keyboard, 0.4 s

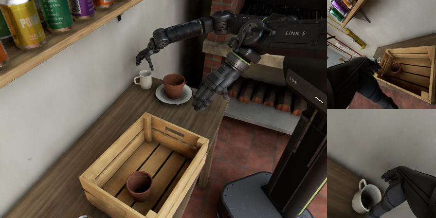R -99 686 1127, 0 100 -1, -83 1 56, 81, tips 13 -9 104, 18 87 105, 3 88 105, -11 88 103, -23 84 88. L 133 439 537, 0 100 0, 93 0 37, 81, tips 13 10 103, 18 -89 104, 3 -90 105, -11 -90 102, -24 -88 86. Camera 821, 0 66 75, 100 0 0

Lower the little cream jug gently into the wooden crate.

R> f1 L> d1
